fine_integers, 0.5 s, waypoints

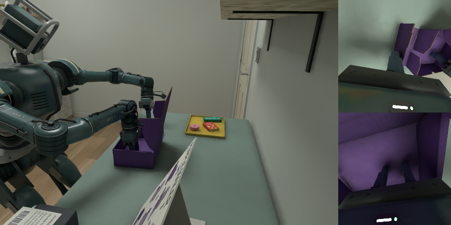R 498 -17 16, 12 1 -99, 7 -100 0, 38. L 483 244 53, 16 -39 -91, 6 -91 40, 0. Base. Camera 789 -811 523, -18 92 -35, 98 19 2
49765,-1700,1580,-31325,-1143,-1946,3799,48262,24402,5288,27220,1350,2055,0,0,0,0

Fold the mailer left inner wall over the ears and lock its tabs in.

49843,-1772,396,-31379,-1135,-1939,3834,48595,21809,9291,26884,1378,1982,4381,-2,-3,1
